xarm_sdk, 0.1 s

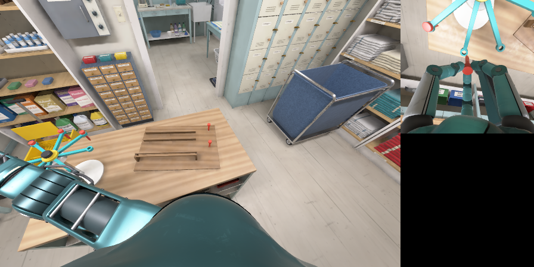R 216 631 1120, 0 -1 -100, 11 -99 1, 15, tips 0 -15 151, 14 8 152, -13 7 152. Base. Head 3 52. Camera 104 6 1561, 62 4 -79, 6 -100 0
arm.set_servo_cartesian([216.2, 630.7, 1120.0, 179.2, 0.0, 6.5])
arm.set_gripper_position(84)
arm.move_thumb(0.0, -15.1, 151.5)
arm.move_index(14.4, 8.3, 151.8)
arm.move_middle(-13.0, 7.5, 151.9)
base.move(0.0, 0.0, 0.0)
head.move(3.4, 51.8)

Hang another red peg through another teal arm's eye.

arm.set_servo_cartesian([210.8, 637.9, 1112.3, 179.9, -0.1, 6.2])
arm.set_gripper_position(95)
arm.move_thumb(0.0, 9.5, 135.8)
arm.move_index(-17.3, -10.0, 126.7)
arm.move_middle(19.0, -9.5, 126.8)
base.move(0.2, 0.0, 0.0)
head.move(3.3, 51.8)
